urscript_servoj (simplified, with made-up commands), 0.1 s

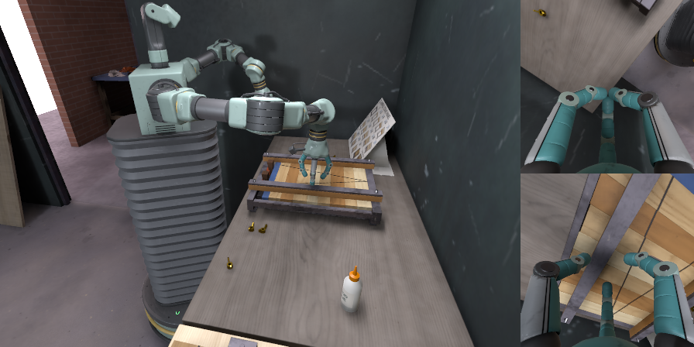R joints 95 48 -106 92 -114 94 132, 522 -306 146, -3 0 -100, 45 89 -1, 55, tips 0 -36 147, 31 18 147, -30 18 147. L joints 112 46 -115 121 -120 83 -91, 479 211 219, 25 -1 -97, -77 -60 -19, 3, tips 0 11 145, 9 -4 144, -8 -3 144. Torso joints 427. Base. Camera 156 -1166 663, 17 86 -48, 98 -21 -3
right: servoj([1.6528, 0.8399, -1.8541, 1.6043, -1.9923, 1.6348, 2.2952])
right: rq_move(156)
right: set_thumb([0.000, -0.036, 0.147])
right: set_index([0.031, 0.018, 0.147])
right: set_middle([-0.030, 0.018, 0.147])
left: servoj([1.9473, 0.7945, -2.0113, 2.1168, -2.0965, 1.4447, -1.5879])
left: rq_move(249)
left: set_thumb([0.000, 0.011, 0.145])
left: set_index([0.009, -0.004, 0.144])
left: set_middle([-0.008, -0.003, 0.144])
set_torso([0.427])
set_base([0.000, 0.000, 0.0000])

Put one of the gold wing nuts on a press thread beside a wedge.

right: servoj([1.6523, 0.8464, -1.8531, 1.6141, -1.9946, 1.6306, 2.2966])
right: rq_move(158)
right: set_thumb([0.000, -0.034, 0.147])
right: set_index([0.030, 0.017, 0.147])
right: set_middle([-0.029, 0.017, 0.147])
left: rq_move(255)
left: set_thumb([0.000, 0.007, 0.142])
left: set_index([0.004, -0.001, 0.140])
left: set_middle([-0.003, 0.000, 0.141])
set_base([0.000, 0.000, -0.0002])
